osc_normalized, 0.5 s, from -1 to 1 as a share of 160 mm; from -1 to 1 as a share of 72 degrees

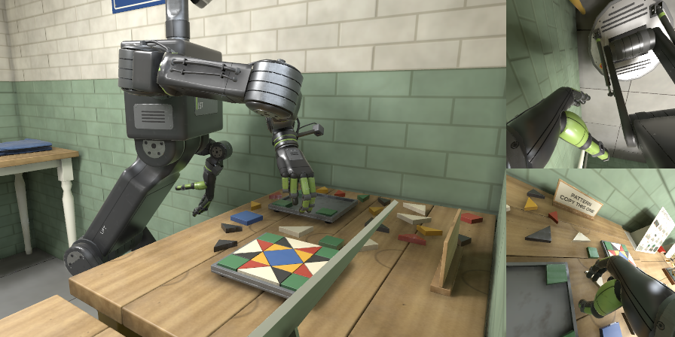R 375 -95 870, 1 0 -100, 52 -85 0, 45, tips 15 17 125, 23 77 125, 6 77 125, -10 40 66, -22 39 60. L -63 193 755, -86 -22 -46, -38 -32 87, 96, tips 15 12 123, 21 -106 124, 4 -106 125, -13 -107 122, -28 -104 102. Base. Camera 478 -936 1135, -25 95 -21, 97 26 0

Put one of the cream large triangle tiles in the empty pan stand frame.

[0.027, -0.405, -0.041, 0.008, 0.002, -0.178, 0.07, 0.000, 0.000, 0.000, 0.000, 0.000, 0.000, 0.000, 0.000, 0.000, 0.000, 0.000, 0.000, 0.000, 0.000, 0.000, 0.000, -0.003, 0.001, 0.000, 0.000, 0.000, -1.00, 0.000, 0.000, 0.000, 0.000, 0.000, 0.000, 0.000, 0.000, 0.000, 0.000, 0.000, 0.000, 0.000, 0.000, 0.000, 0.000, 0.000, 0.000]
